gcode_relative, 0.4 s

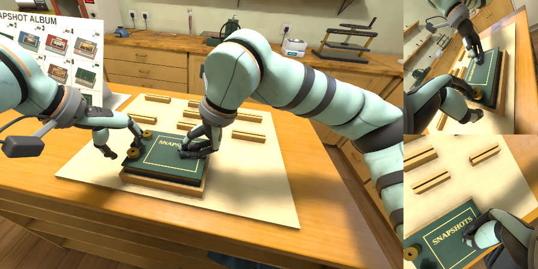R 492 -30 78, 12 78 -62, -9 -61 -78, 0, tips 14 34 104, 20 41 105, 5 37 103. L 502 95 83, 1 0 -100, -53 85 0, 32, tips 12 -18 104, 18 -65 105, 6 -61 105. Base. Head -10 23. Camera 254 -15 335, 73 -16 -66, -17 -98 6

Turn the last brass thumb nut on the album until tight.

T1 G91 G1 X-0.2 Y-0.5 Z0.1
T2 G91 G1 X-26.5 Y-15.3 Z-0.4 A0.0 B0.0 C0.0 S29.6
T2 M100 (index) 0.5 1.7 0.6
